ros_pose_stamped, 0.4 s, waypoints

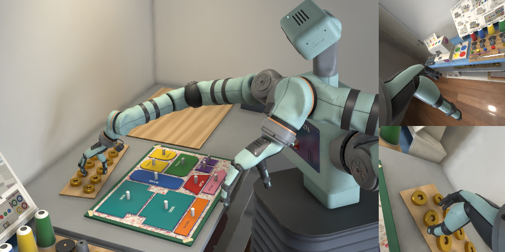R 619 -438 46, 0 0 -100, 98 -22 0, 51, tips 13 7 105, 20 71 106, 5 71 106. L 410 291 393, -1 0 -100, -98 -18 0, 81, tips 13 10 103, 18 -89 104, 3 -90 105. Base. Camera 744 933 885, -29 -85 -44, -95 32 0
right_pose: {position: {x: 0.6192, y: -0.4379, z: 0.0465}, orientation: {x: -0.782, y: -0.624, z: -0.001, w: 0.001}}
right_gripper: {position: 0.0513}
right_thumb: {thumb_x: 0.0126, thumb_y: 0.0074, thumb_z: 0.1048}
right_index: {index_x: 0.0200, index_y: 0.0713, index_z: 0.1057}
right_middle: {middle_x: 0.0050, middle_y: 0.0712, middle_z: 0.1057}
left_pose: {position: {x: 0.4102, y: 0.2910, z: 0.3935}, orientation: {x: 0.767, y: -0.641, z: -0.003, w: 0.000}}
left_gripper: {position: 0.0806}
left_thumb: {thumb_x: 0.0127, thumb_y: 0.0104, thumb_z: 0.1033}
left_index: {index_x: 0.0178, index_y: -0.0891, index_z: 0.1043}
left_middle: {middle_x: 0.0034, middle_y: -0.0895, middle_z: 0.1052}
base: {forward: 0.0000, left: 0.0000, turn_left: 0.000}

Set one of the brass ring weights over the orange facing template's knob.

right_pose: {position: {x: 0.6191, y: -0.4391, z: 0.0211}, orientation: {x: -0.782, y: -0.624, z: -0.001, w: 0.001}}
right_gripper: {position: 0.0420}
right_thumb: {thumb_x: 0.0126, thumb_y: 0.0114, thumb_z: 0.1048}
right_index: {index_x: 0.0200, index_y: 0.0673, index_z: 0.1057}
right_middle: {middle_x: 0.0049, middle_y: 0.0638, middle_z: 0.1057}
left_pose: {position: {x: 0.4103, y: 0.2908, z: 0.3935}, orientation: {x: 0.767, y: -0.641, z: -0.003, w: 0.001}}
base: {forward: 0.0000, left: -0.0001, turn_left: 0.000}
